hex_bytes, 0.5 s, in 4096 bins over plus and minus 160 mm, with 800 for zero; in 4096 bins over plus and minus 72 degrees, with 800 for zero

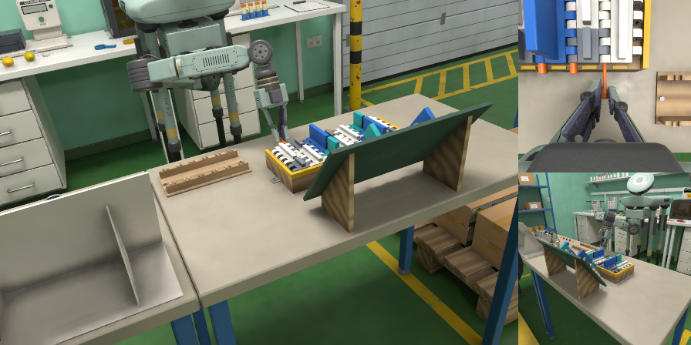R 4 560 1148, 13 94 -32, -92 0 -39, 11. Base. Camera 1462, -5 51 86, 99 10 0

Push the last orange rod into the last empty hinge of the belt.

8AF7FD844804801801CD2800800800
